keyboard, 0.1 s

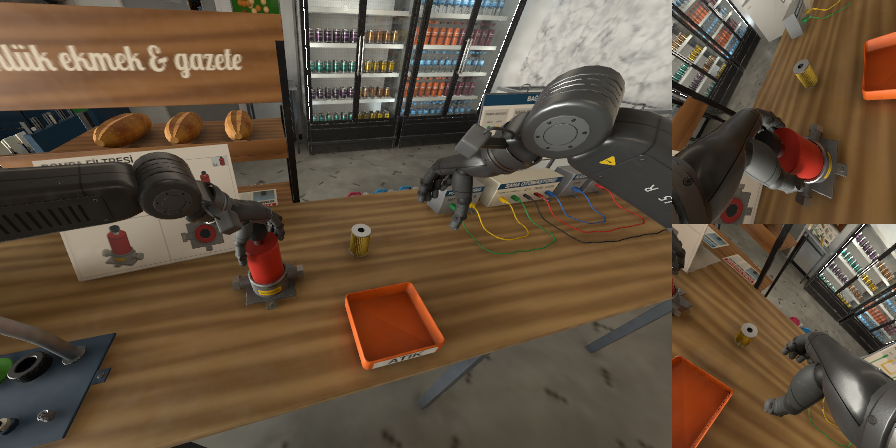R 206 255 356, 0 100 0, -31 0 95, 77, tips 15 1 124, 21 93 125, 4 93 125, -12 94 122, -27 95 107. L -155 357 345, -1 100 0, -59 0 -81, 84, tips 15 3 125, 21 -96 125, 4 -96 125, -12 -96 122, -28 -97 106. Base. Camera 499, 1 64 77, 100 -2 0

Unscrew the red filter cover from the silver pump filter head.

R> x1 L> f1 e8
